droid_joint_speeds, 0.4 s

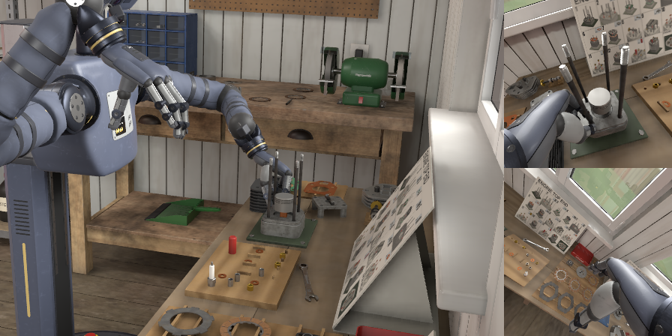R joints 10 85 45 113 93 -108 21, 360 -454 367, 0 0 -100, 100 0 0, 96, tips 15 -12 123, 21 106 124, 4 106 125, -13 107 122, -28 104 102. L joints 66 53 -83 126 37 -63 93, 491 107 52, 2 -38 -93, -100 -7 0, 0, tips 15 -36 125, 16 -57 126, 6 -44 67, -10 -41 60, -21 -40 54. Torso joints 580. Base. Camera 720 -1410 608, -18 94 -29, 98 20 4

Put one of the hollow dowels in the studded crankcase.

[0.00, 0.00, 0.00, 0.00, 0.00, 0.00, 0.00, 0.00, 0.000, 0.000, 0.000, 0.000, 0.000, 0.000, 0.000, 0.000, 0.000, 0.000, 0.000, 0.000, 0.000, 0.000, 0.000, 0.06, 0.01, -0.04, -0.05, 0.11, 0.07, -0.25, 1.00, 0.000, 0.000, 0.000, 0.000, 0.000, 0.000, 0.000, 0.000, 0.000, 0.000, 0.000, 0.000, 0.000, 0.000, 0.000, 0.000, 0.000, 0.000, 0.000]
